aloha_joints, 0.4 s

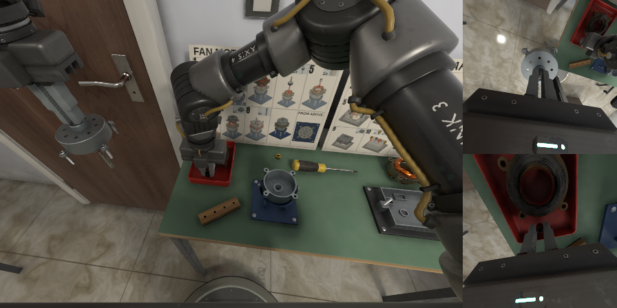R joints 115 -15 -122 92 -50 23 -155, 458 70 36, 0 -1 -100, -12 -99 0, 15. L joints 156 37 -122 124 -72 48 -11, 388 270 302, 0 0 -100, -2 -100 0, 7. Torso joints 619. Base. Head 0 50. Camera 128 1 510, 64 0 -77, 0 -100 0
[2.714, 0.638, -2.135, 2.158, -1.249, 0.829, -0.196, 0.07, 2.010, -0.268, -2.135, 1.602, -0.878, 0.402, -2.700, 0.14, 0.619, 0.000, 0.000, 0.000, -0.001, 0.873]

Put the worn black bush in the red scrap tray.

[2.716, 0.636, -2.134, 2.156, -1.250, 0.832, -0.197, 0.00, 1.981, -0.268, -2.149, 1.601, -0.865, 0.374, -2.702, 0.27, 0.619, 0.000, 0.000, 0.000, -0.001, 0.873]
